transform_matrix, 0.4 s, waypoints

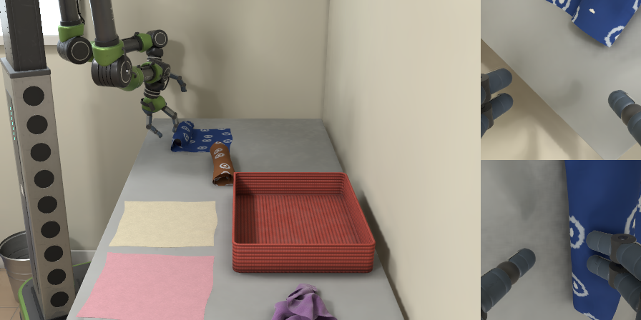R 367 49 846, 35 -17 -92, 82 -42 39, 43, tips 0 -31 145, 12 30 146, -12 30 147. L 469 236 925, 47 -24 -85, -88 -7 -47, 82, tips 0 50 146, 12 -49 147, -12 -49 147. Base. Camera -360 -2001 1587, 42 83 -37, 89 -45 0
right matrix: 0.450 0.820 0.355 0.367 0.893 -0.416 -0.173 0.049 0.006 0.394 -0.919 0.846; gripper: 0.043; thumb: 0.000 -0.031 0.145; index: 0.012 0.030 0.146; middle: -0.012 0.030 0.147
left matrix: -0.051 -0.881 0.470 0.469 -0.969 -0.071 -0.238 0.236 0.244 -0.467 -0.850 0.925; gripper: 0.082; thumb: 0.000 0.050 0.146; index: 0.012 -0.049 0.147; middle: -0.012 -0.049 0.147
base: 0.000 0.000 0.000

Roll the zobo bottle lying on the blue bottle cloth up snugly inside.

right matrix: 0.450 0.820 0.355 0.390 0.893 -0.415 -0.173 0.037 0.006 0.395 -0.919 0.852; index: 0.012 0.029 0.147
left matrix: -0.051 -0.881 0.470 0.469 -0.969 -0.071 -0.239 0.236 0.244 -0.467 -0.850 0.925
